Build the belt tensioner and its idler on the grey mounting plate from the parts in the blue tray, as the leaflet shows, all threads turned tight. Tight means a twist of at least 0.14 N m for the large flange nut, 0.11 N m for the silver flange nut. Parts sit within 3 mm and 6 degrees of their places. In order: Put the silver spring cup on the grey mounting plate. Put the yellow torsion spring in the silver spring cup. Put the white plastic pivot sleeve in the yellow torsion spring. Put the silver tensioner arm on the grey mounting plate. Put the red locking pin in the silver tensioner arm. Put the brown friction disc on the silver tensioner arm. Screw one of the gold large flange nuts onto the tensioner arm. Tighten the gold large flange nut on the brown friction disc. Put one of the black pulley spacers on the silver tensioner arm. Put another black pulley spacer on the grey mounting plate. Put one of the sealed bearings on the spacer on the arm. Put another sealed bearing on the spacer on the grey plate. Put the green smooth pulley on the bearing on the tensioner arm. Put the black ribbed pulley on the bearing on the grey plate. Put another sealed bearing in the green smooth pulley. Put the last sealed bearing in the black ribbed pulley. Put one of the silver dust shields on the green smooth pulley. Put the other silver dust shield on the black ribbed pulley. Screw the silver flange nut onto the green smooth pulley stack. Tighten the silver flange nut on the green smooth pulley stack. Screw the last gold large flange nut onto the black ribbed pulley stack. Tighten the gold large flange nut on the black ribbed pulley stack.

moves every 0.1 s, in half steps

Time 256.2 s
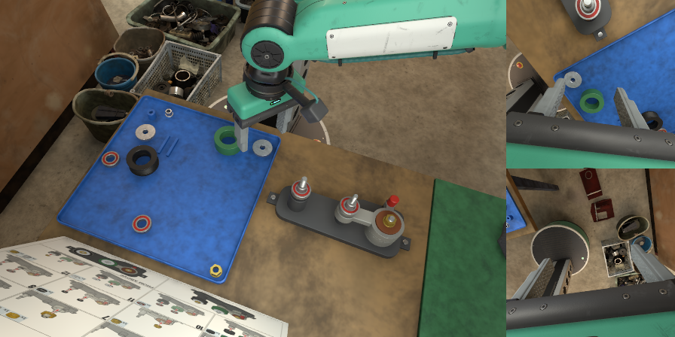C558 R391581424500600499411501545110e359564503 L507631348501600500415500448069e595547336

L435556572e397514473
L445564562e407524477
L456568550e418534482
L475554529e450530487
L491536514e475522492
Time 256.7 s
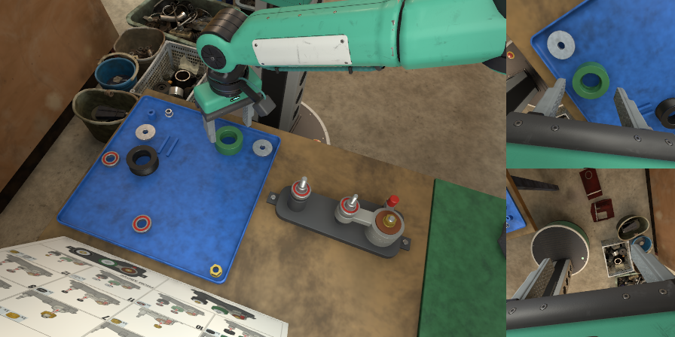C558 R391581424501600499411501545110e359564503 L494647363501600500414501448069e572553331

L499518504
hold
hold
hold
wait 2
L504498499
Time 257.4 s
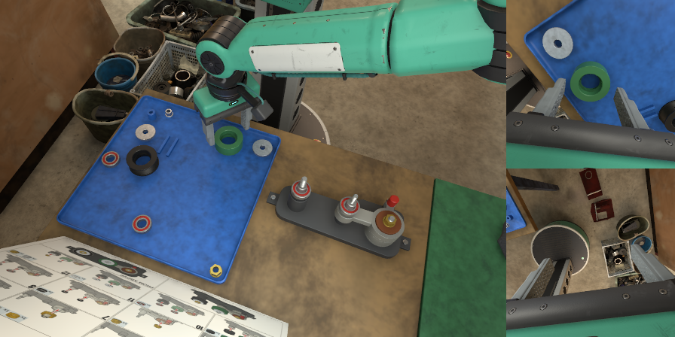C558 R391581424501600499411501545110e359564503 L493649363500600500415500448069e571554330

hold
hold
hold
L504506501
L504514501
L502520500
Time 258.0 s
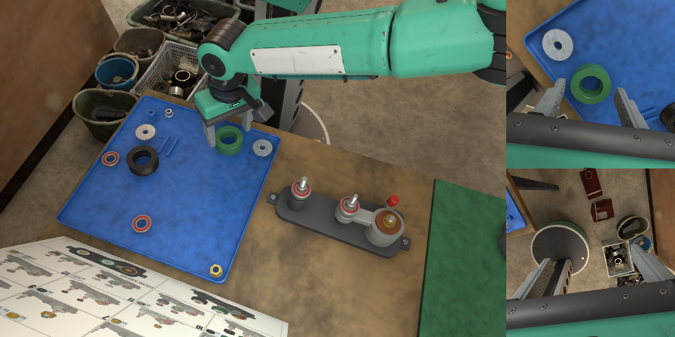C558 R391581424501600499411501545110e359564503 L494651363500600500415500448069e571555330

L502522500
L502518500
L502512502
hold
hold
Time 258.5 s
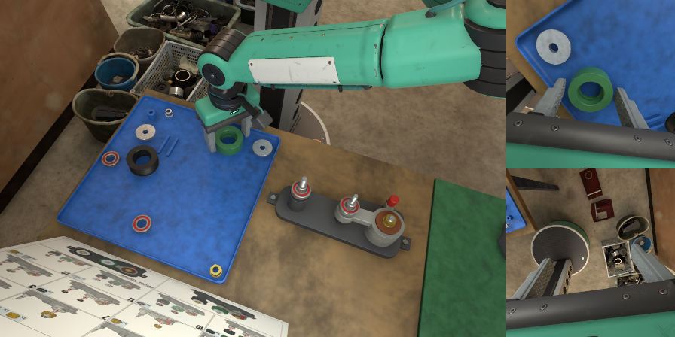C558 R391581424501600499411501545110e359564503 L494655363500600500415500448069e570558329

L502500500500500502460
L502500500500500502460
L504498501500500500460
L504498501500500500490
L502498500500500500490
L502498500500500500490
hold
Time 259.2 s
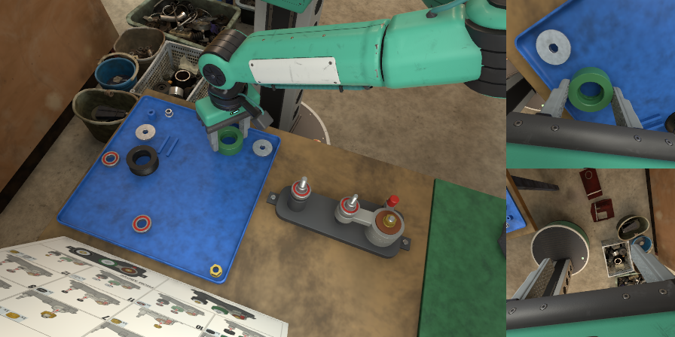C558 R391581424501600499411501545110e359564503 L494655363500600500414500448058e570558329

hold
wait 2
L502484500
L504466499
L514438493e528462510
L529420482e552452516
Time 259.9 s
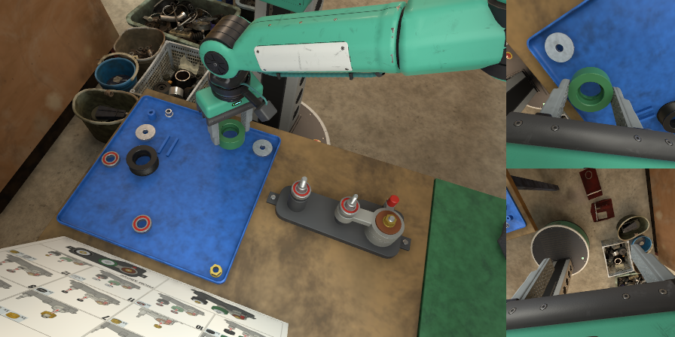C558 R391581424501600499411501545110e359564503 L495646361500600500415500448058e573554330

L546414467
L561424454
L574436445
L579446442
L581454438e599500534
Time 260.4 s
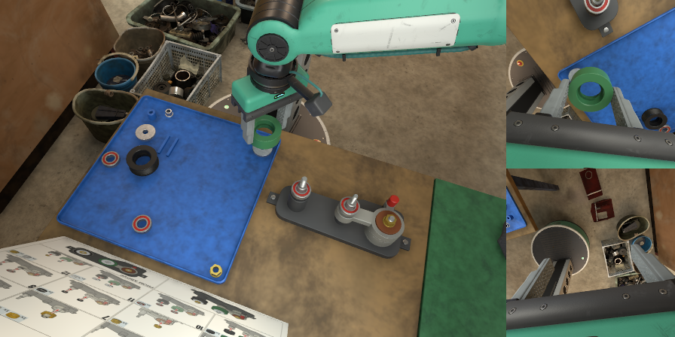C558 R391581424501600499411501545110e359564503 L512628348499600501414500448058e599548337

L584460437498500498500e592504537
L586468435e590514538
L587474433e583520539
L587480431e575522539
L587486431e565528537
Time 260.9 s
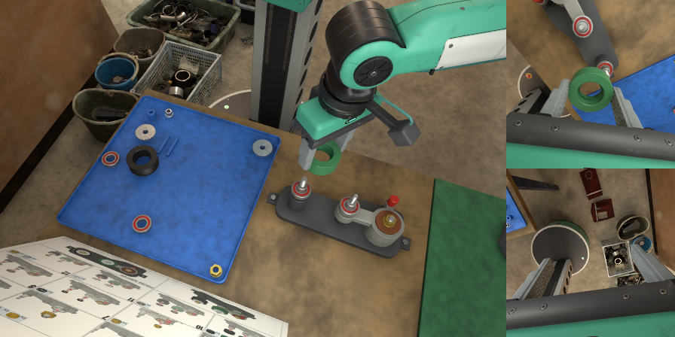C558 R391581424500600499411501545110e359564503 L535621330499600500414500448058e623551348

L581498438e554530533
L572506444e543524528
L548514461
L527518481
L510512494
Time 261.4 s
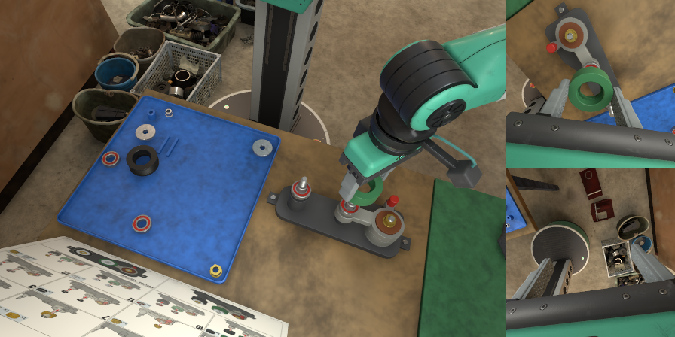C558 R391581424500600499411501545110e359564503 L548624320500600500414500448058e634558354

hold
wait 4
L499498504
hold
hold
hold
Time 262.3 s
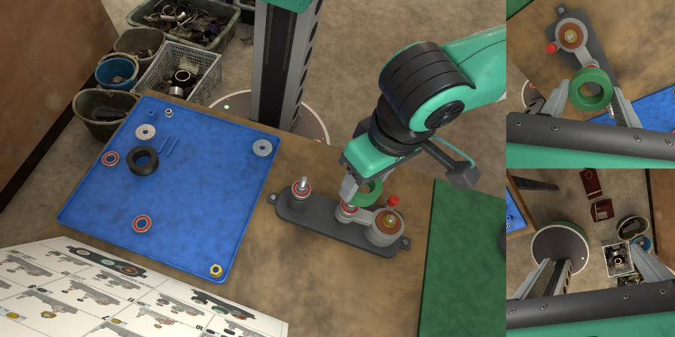C558 R391581424500600499411501545110e359564503 L548624320500600500415500448058e634558354

L500508502
L500520502502500502500
L500532502
L500542502
L502544502
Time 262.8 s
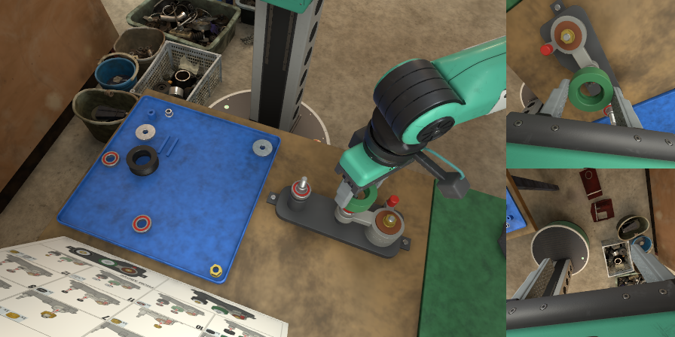C558 R391581424500600499411501545110e359564503 L547631320499600501414500448058e633560353

L502542502
L502532500
L500522500
L502516502
L502514502e497496497
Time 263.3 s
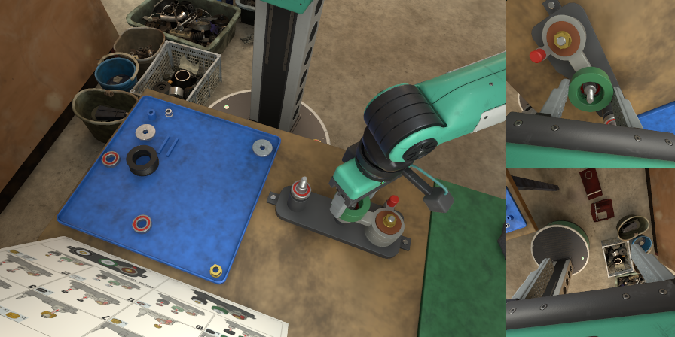C558 R391581424500600499411501545110e359564503 L548639320499600501414500448058e633562352

L500506502
L500500502
hold
hold
L500498502500500500510
hold
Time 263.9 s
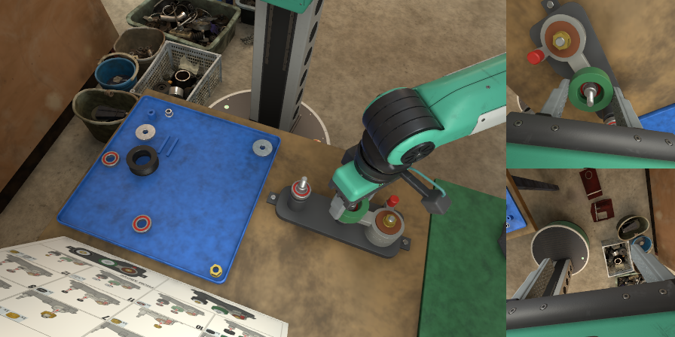C558 R391581424500600499411501545110e359564503 L548640320499600501414500448062e632562352

hold
hold
hold
hold
L502484502
L502466502
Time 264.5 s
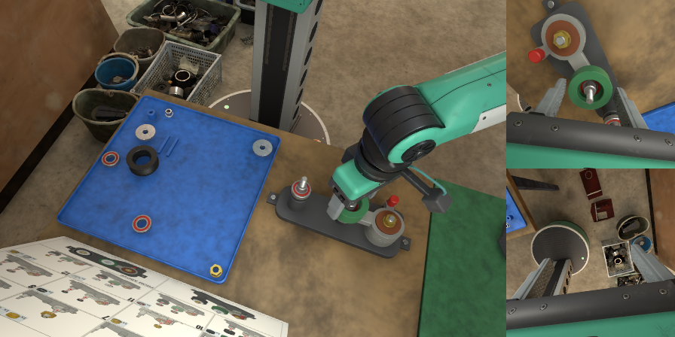C558 R391581424500600499411501545110e359564503 L547638320499600501414500448068e632561352

L500446502
L493436505500500500503
L464444513
L434460522e448462468
L407478530e424458454
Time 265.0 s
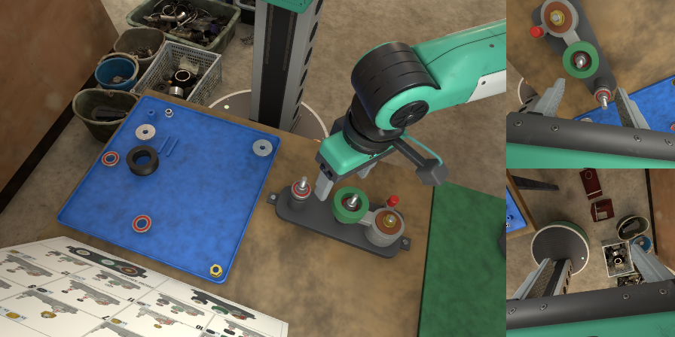C558 R391581424500600499411501545110e359564503 L538626323499600501415500448071e628556350

L396490534e411466449
L394502536e402468452
L396508534
L396510534
L396512534
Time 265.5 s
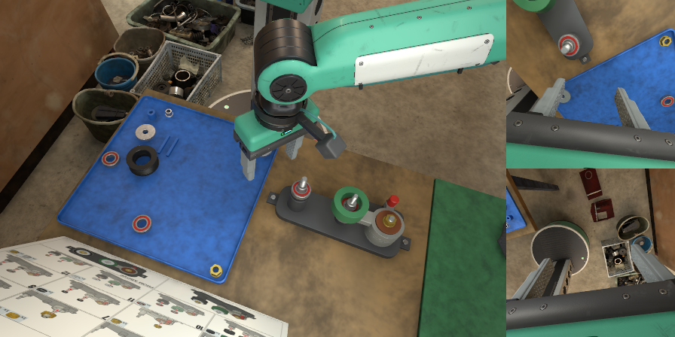C558 R391581424500600499411501545110e359564503 L509627332500600501415500448071e602548338

L396516534e390492469
L396520534e389496475
L396522534e385502481
L398524533e386508487
L398526533
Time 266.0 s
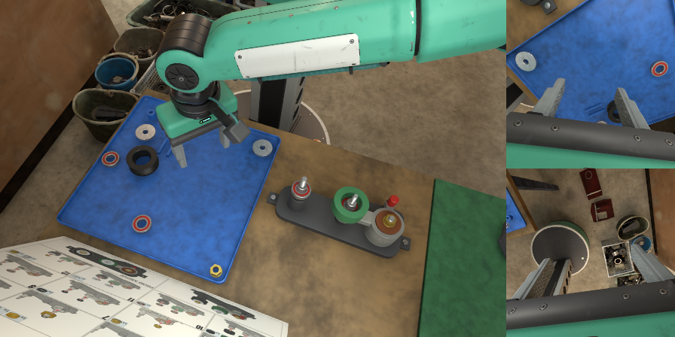C558 R391581424500600499411501545110e359564503 L481633340500600501415501448071e572547332

L398530533
L403536532
L405540530
L416544526e403530513
L429546523
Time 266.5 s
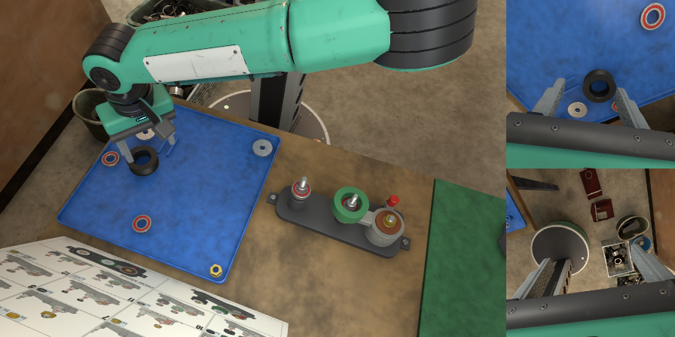C558 R391581424500600499411501545110e359564503 L456644348500600501415500448071e544554333

L456540515
L480530506
L498516502
hold
hold
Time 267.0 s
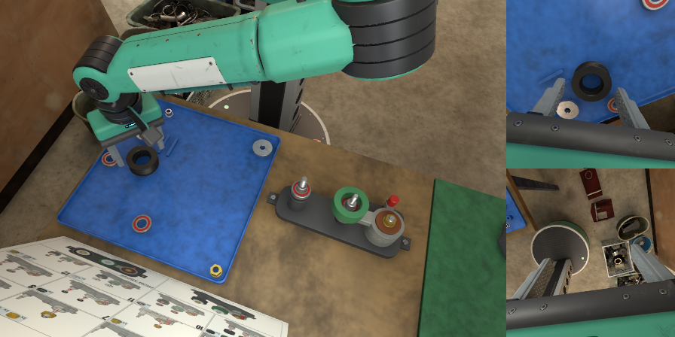C558 R391581424500600499410501545110e359564503 L452649350500600500415500448071e537559335

hold
hold
hold
L504498499
hold
L504498499
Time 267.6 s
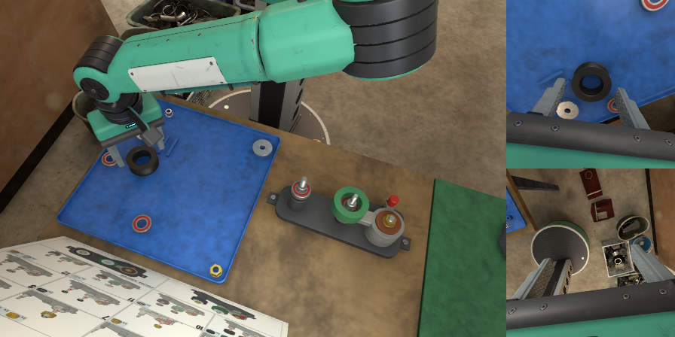C558 R391581424501600499411501545110e359564503 L452649349500600500414500448071e537559334

hold
hold
hold
L502504500
L500512500498500500500
L500520500
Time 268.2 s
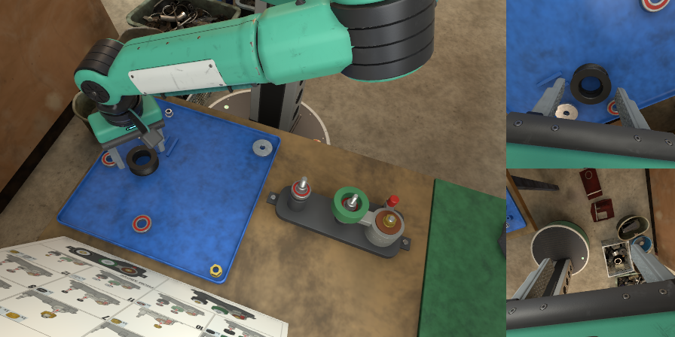C558 R391581424500600499411501545110e359564503 L451651349500600499414500448071e537559335

L502522500
L504518501
L502512500500500500500
L502504500
hold
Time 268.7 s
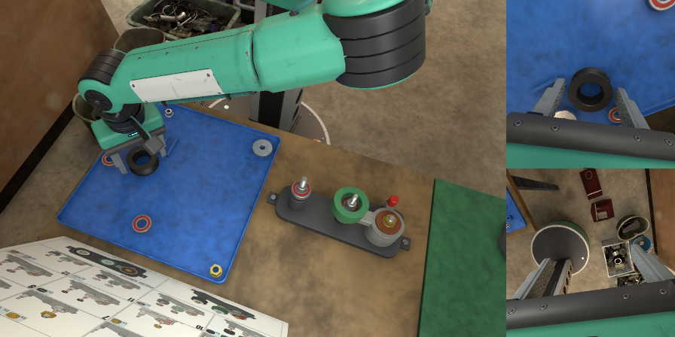C558 R391581424500600499411501545110e359564503 L452655349500600500414500448071e535562334

L502498500500500500460
L502498500500500500460
L502498500500500500460
L502498500500500500490
L502498502500500500490
L502498502500500500490
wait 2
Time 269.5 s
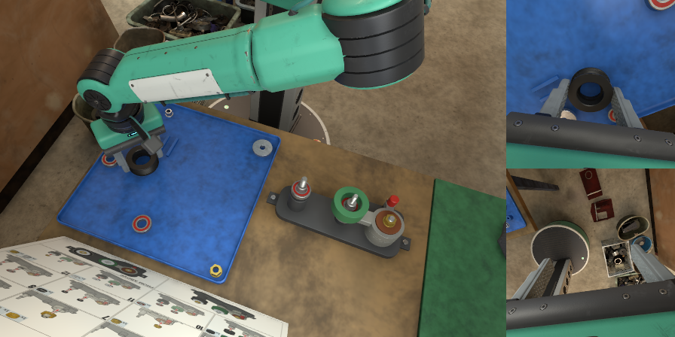C558 R391581424501600499411501545110e359564503 L451655349501600500414500448059e535562335

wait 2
L504486501
L506470499
L522458495
L543454491
L567450484
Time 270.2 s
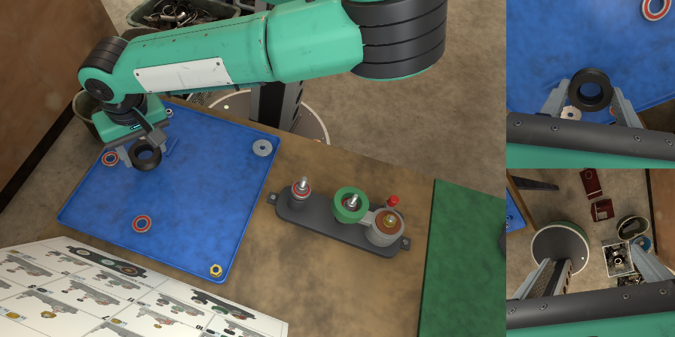C558 R391581424501600499411501545110e359564503 L456648348501600499414500448059e541557334

L583448478e582462490
L592450473e592464492
L596454474500500500500e595472495
L598458475e598478499
L596460474e600482504
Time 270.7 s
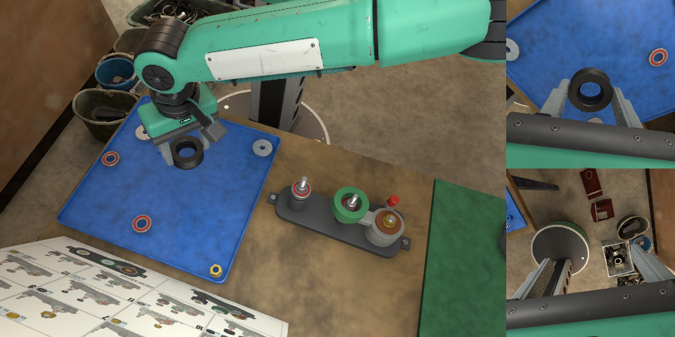C558 R391581424501600499411501545110e359564503 L479635341500600499415499448059e566548332

L596462474e601486508
L598462473e601486514
L600464473
L600466473
L600470473
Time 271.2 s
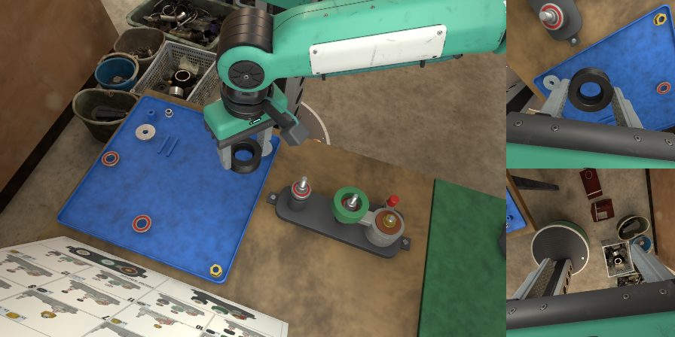C558 R391581424501600499411501545110e359564503 L504626334499600500414499448059e594546336

L600474473
L594484476e585508533
L583492478
L554502486
L530510492
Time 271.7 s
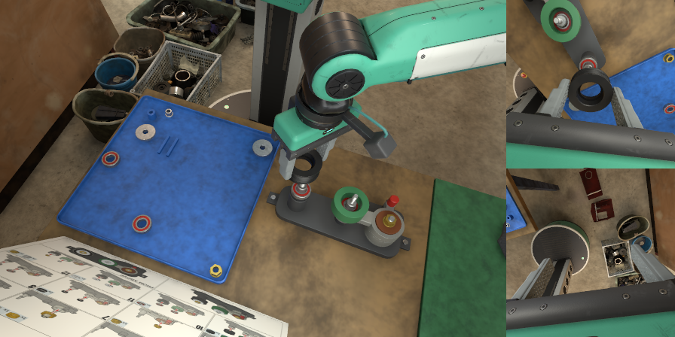C558 R391581424500600499411501545110e359564503 L526623328500600500414500448059e616549344

L513508497
L504502501
hold
hold
hold
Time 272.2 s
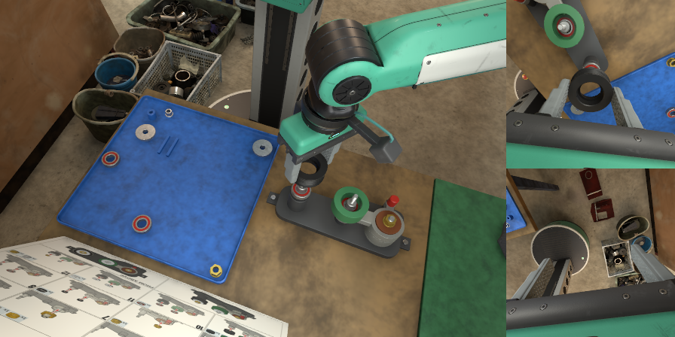C558 R391581424500600499411501545110e359564503 L527624328500600500415500448059e617550344

hold
L500498500
L500498502
L500498502
hold
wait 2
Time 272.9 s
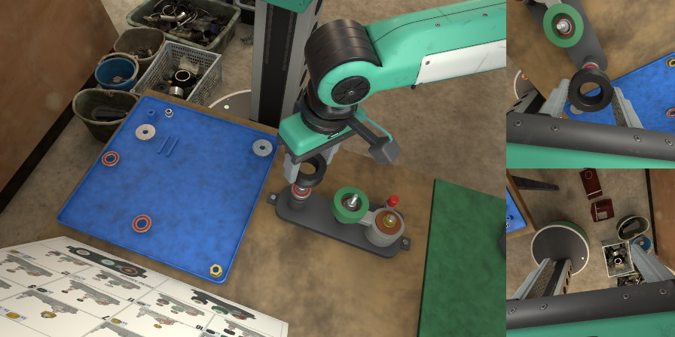C558 R391581424500600499411501545110e359564503 L527624328500600500415500448059e617550344

L502510500
L502520498
L502532498
L502540500
L502544502
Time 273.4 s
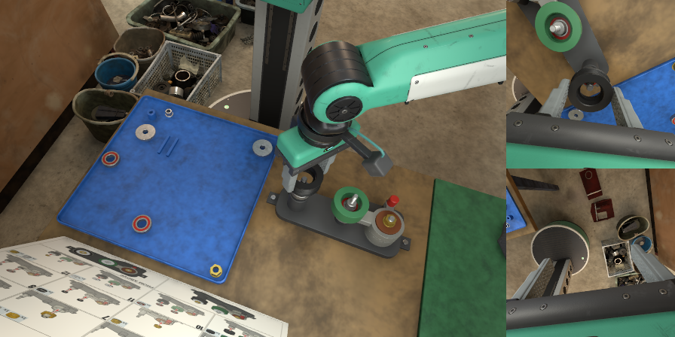C558 R391581424500600499411501545110e359564503 L527632327500600500415500448059e616553343

L502542502
L502532500e489504493
L502522500e491504494
L502516502e493508494
L502514502e495510495
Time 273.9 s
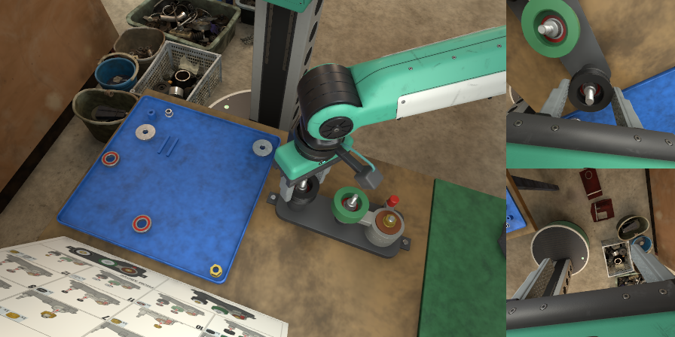C558 R391581424500600499411501545110e359564503 L527639327500600500415500448059e615556341

L502508502e495504497
L502502500
hold
hold
L502500500500500500510
L502498500500500500509
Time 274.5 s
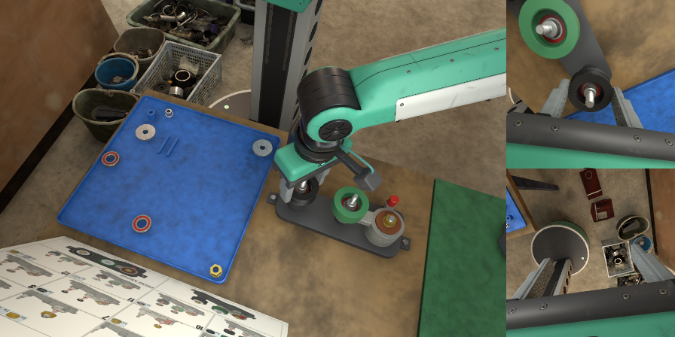C558 R391581424500600499411501545110e359564503 L527640327500600500415500448065e614556341

hold
L502498502
hold
hold
hold
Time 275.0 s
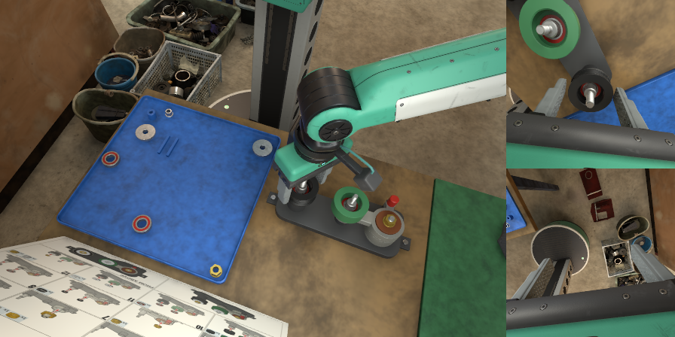C558 R391581424500600499411501545110e359564503 L527640327500600500415500448068e614556341

L502484500
L502468500
L500448502
L493436503500500500477
L468444497e469470493
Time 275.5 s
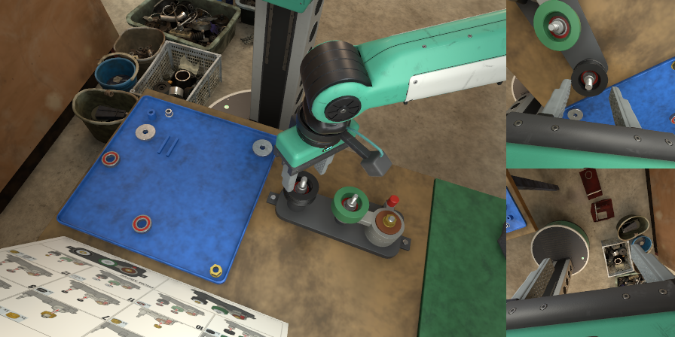C558 R391581424500600499411501545110e359564503 L526629327500600500415500448045e616553343

L439464490500498500500e437470478
L413486487500496500500e411480466
L401504486500496500500e398490463
L397516485500496500500e389496465
L397522483e388502471
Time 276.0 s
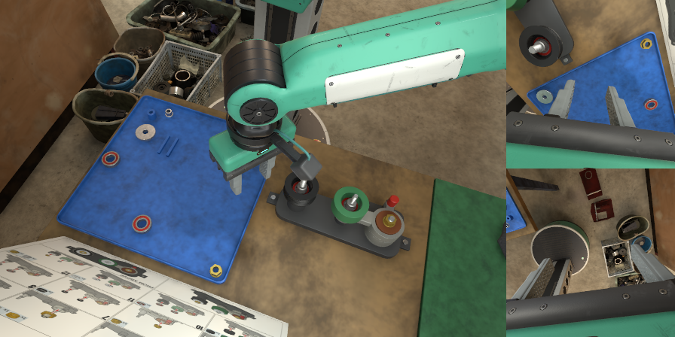C558 R391581424500600499410501545110e359564503 L499629322501600500416501445045e587548334

L399526484500496502500
L399532486500496502500
L401536486500496502500
L403538484500496502500
L405542483500496502500
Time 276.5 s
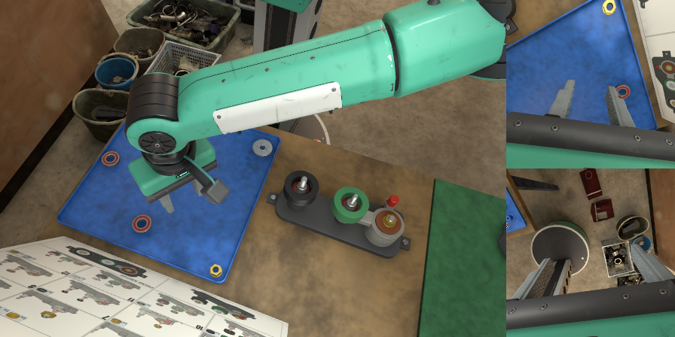C558 R391581424500600499411501545110e359564503 L475638319500600501418501442045e565553331

L407546483498496502500
L419550486498496502500
L433548489e420536509
L457540492500496502500e445528508
L480528496e470524504
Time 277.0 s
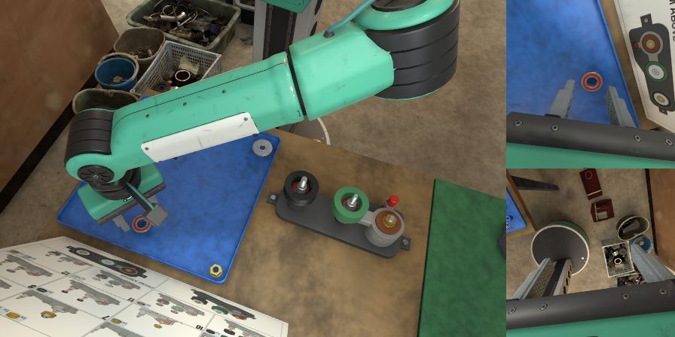C558 R391581424501600499411501545110e359564503 L456650316500600501420501440045e544563332

L496514499
hold
hold
hold
hold
L504498499
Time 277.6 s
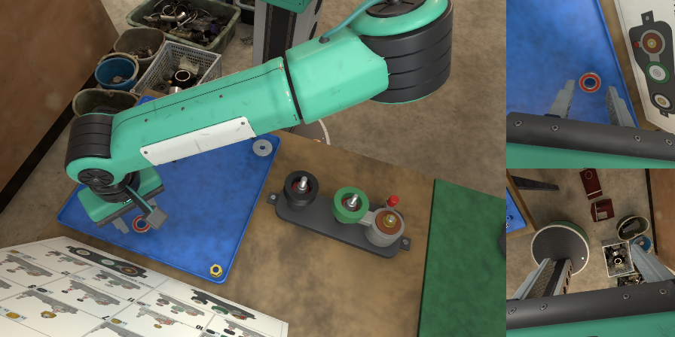C558 R391581424501600499411501545110e359564503 L456651316500600500420500440045e543564332

hold
L504498499
hold
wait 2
L503504503
L503512503
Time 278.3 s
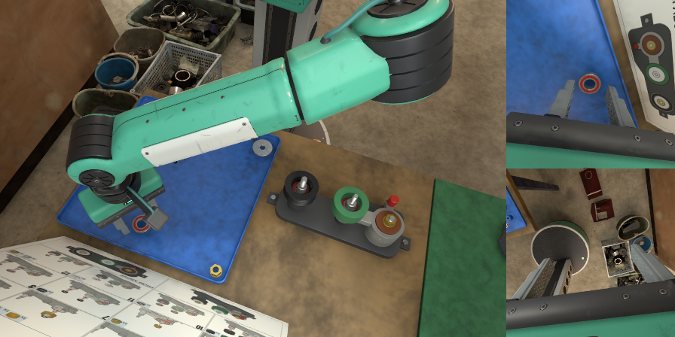C558 R391581424501600499411501545110e359564503 L456651315500600500420500440045e543564332

L503520503
L502522502
L502518502
L502512502
hold
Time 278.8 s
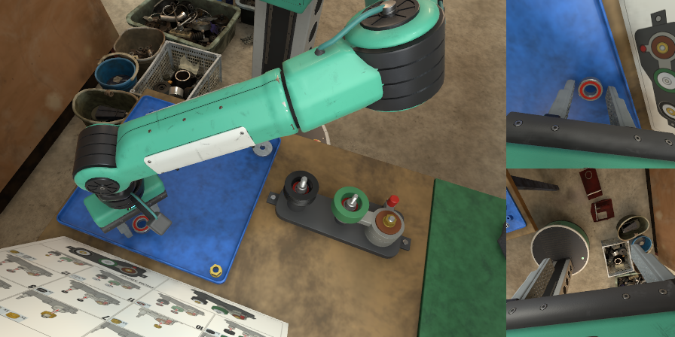C558 R391581424501600499411501545110e359564503 L456656316500600500420500440045e542567332

hold
L504498501498500500460
L504498501498500500460
L502498500500500500464
hold
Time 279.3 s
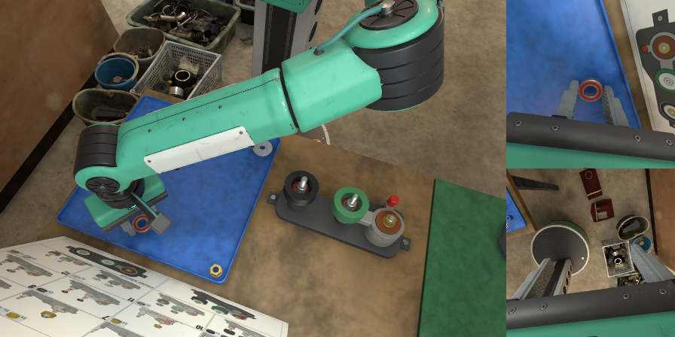C558 R391581424500600499411501545110e359564503 L456656316500600500420500440033e542567332

hold
hold
L503484503
L508470502
L526458502
L551454503
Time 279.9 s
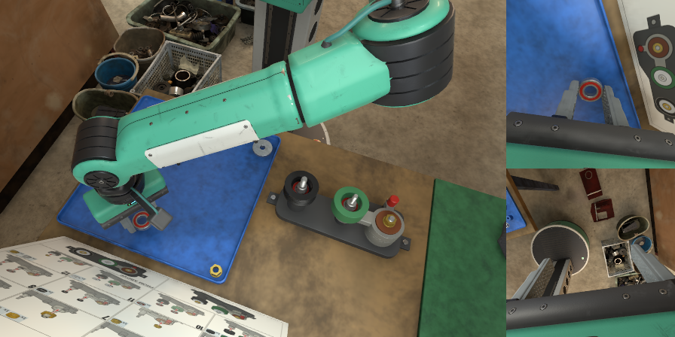C558 R391581424501600499411501545110e359564503 L458652316500600500420500440033e545564331

L573450504
L591450504
L599452506e593462498
L601454506e591462504
L601456506
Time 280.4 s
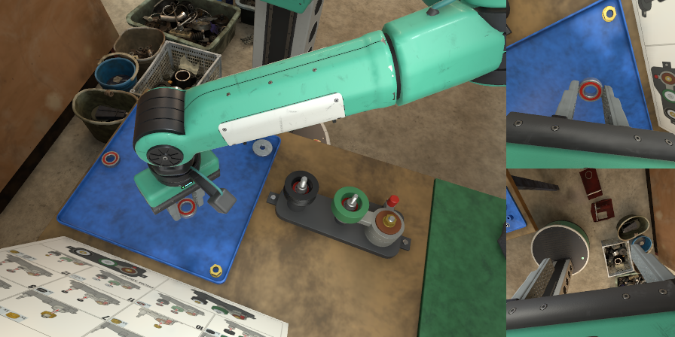C558 R391581424501600499410501545110e359564503 L481639317500600500420499440033e568554330

L603458505500500498500
L606460503
L605464505
L605466505e598486528
L605466505
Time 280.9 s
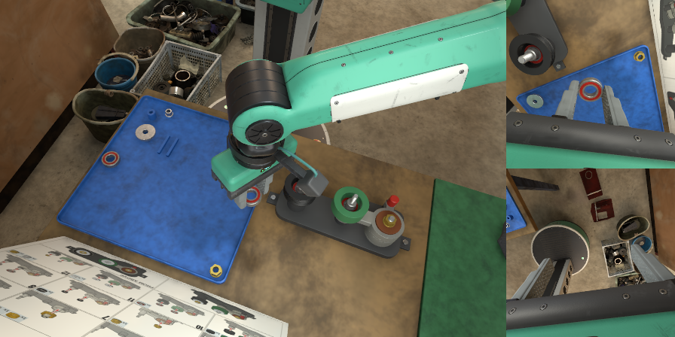C558 R391581424501600499411501545110e359564503 L508629318500600500420500440033e596549336

L605468505
L607472506
L610476504
L608482504e593518550
L600492504
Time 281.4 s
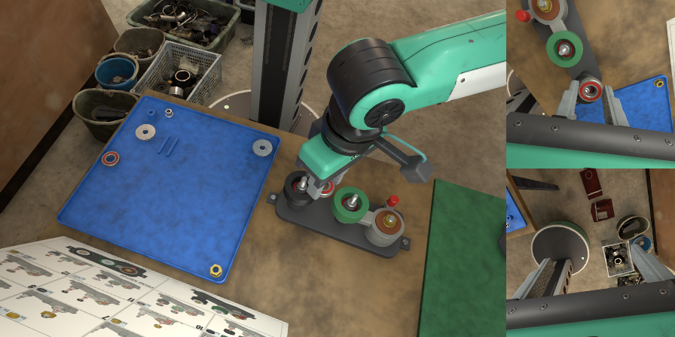C558 R391581424501600499411501545110e359564503 L535623319499600500420500440033e623552348

L587504505
L558514505
L528518502
L510512500
L502504500
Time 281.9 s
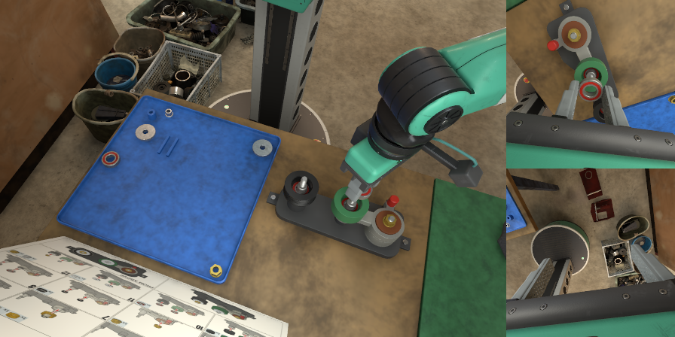C558 R391581424500600499411501545110e359564503 L548626320500600500420500440033e634558354

L500498502498500500500
L502498502
hold
L502500502
L500508502
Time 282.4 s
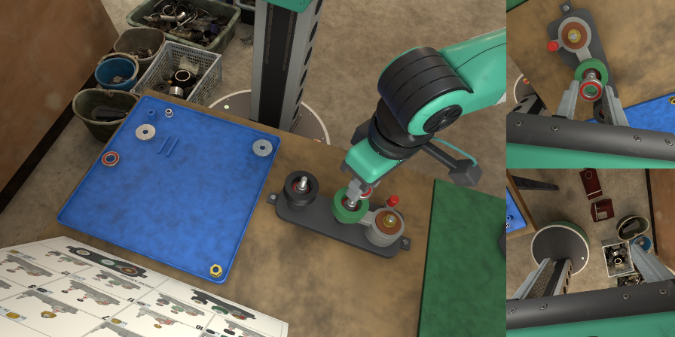C558 R391581424500600499410501545110e359564503 L548626320500600500420500440033e634558354

L500518502
L502530502
L502536502
L502536500
L502530500e495520493
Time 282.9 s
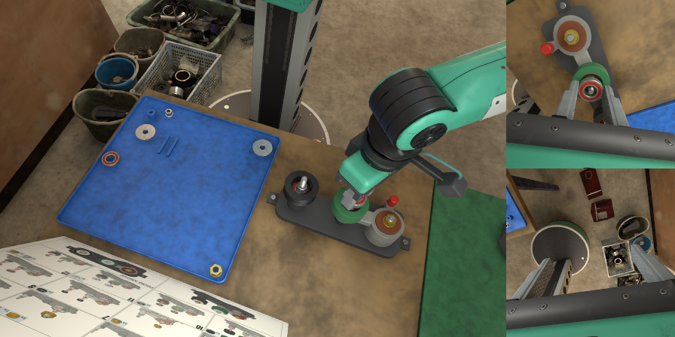C558 R391581424500600499411501545110e359564503 L548634320501600500420500440033e633560353

L502520502
L502512502
L502506502
hold
hold
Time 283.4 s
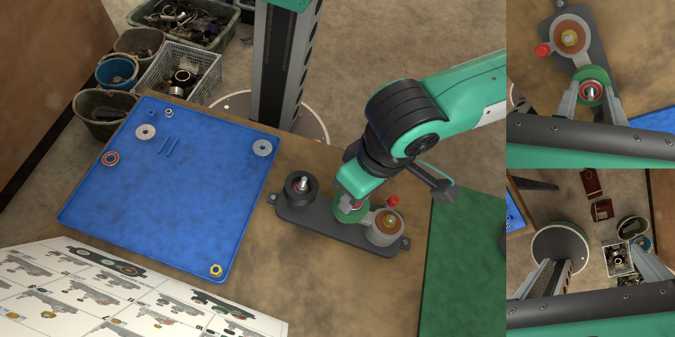C558 R391581424500600499411501545110e359564503 L548637320500600500420500440033e633563353

hold
L502500500500500500510
hold
hold
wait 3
L502486502
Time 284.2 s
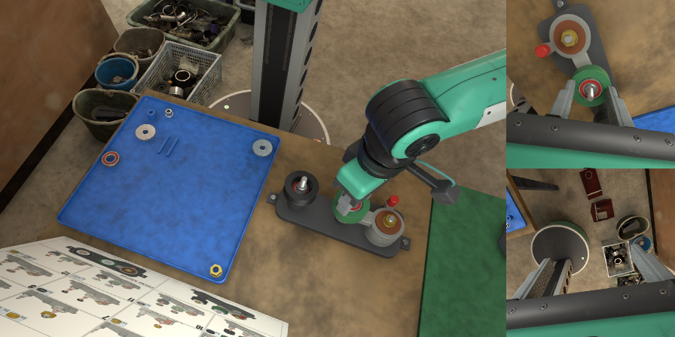C558 R391581424500600499411501545110e359564503 L548637320500600500420500440043e633563353

L502468502
L491452504500498500500
L477448509
L445458516500494500500
L415472524500492500500e430462456
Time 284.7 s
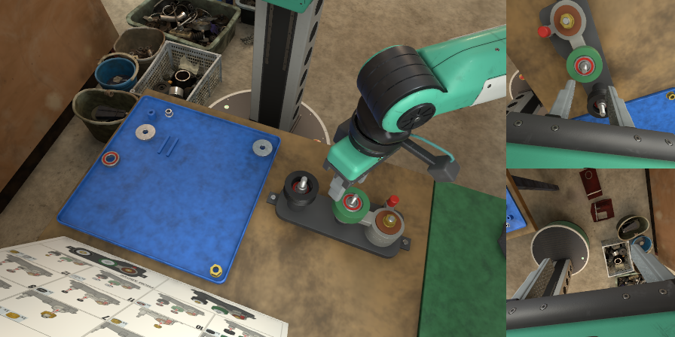C558 R391580424500600499411501545110e359564503 L540626322500600500422500437043e630559351

L395488530500490500500e409460447
L393496531500490500500e401466449
L392502533500490500500e398474453
L395506532500488502500e395480458
L393510531502488502500e394488462
